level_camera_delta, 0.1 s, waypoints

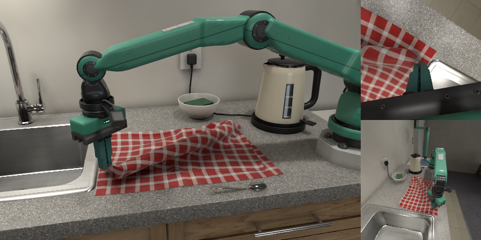R -172 338 564, 1 100 0, -60 1 -80, 2. Camera 400, 0 38 92, 100 1 0

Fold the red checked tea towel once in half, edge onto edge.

R499505498500500500498
